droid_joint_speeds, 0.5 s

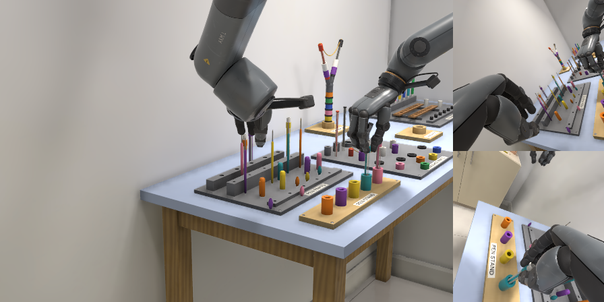R joints -5 64 -40 109 70 -25 -34, 391 -268 107, 2 5 -100, 61 79 5, 5, tips 17 36 123, 24 58 125, 6 57 125, -13 41 61. L joints 49 63 -85 93 -160 -19 -129, 487 87 207, 17 -48 -86, -50 71 -50, 14, tips 17 -32 124, 25 -62 124, 6 -62 125, -14 -63 121. Torso joints 889. Camera -12 1062 491, 48 -83 -28, -87 -50 -1

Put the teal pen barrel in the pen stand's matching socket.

[0.00, 0.00, 0.00, -0.01, 0.01, 0.00, -0.01, 0.90, -0.001, -0.008, 0.001, 0.000, 0.007, 0.001, 0.000, 0.007, 0.001, 0.000, 0.000, 0.000, 0.00, 0.00, 0.00, 0.00, 0.00, 0.00, 0.00, 0.86, 0.000, 0.000, 0.000, 0.000, 0.000, 0.000, 0.000, 0.000, 0.000, 0.000, 0.000, 0.000, 0.000]
